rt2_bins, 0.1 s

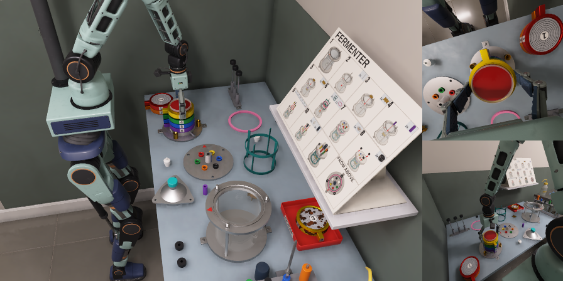R 362 66 116, 0 0 -100, 0 100 0, 109. Base. Camera 235 -1204 1065, 15 73 -67, 98 -20 0

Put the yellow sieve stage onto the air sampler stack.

0 128 128 127 127 129 128 71 128 128 128
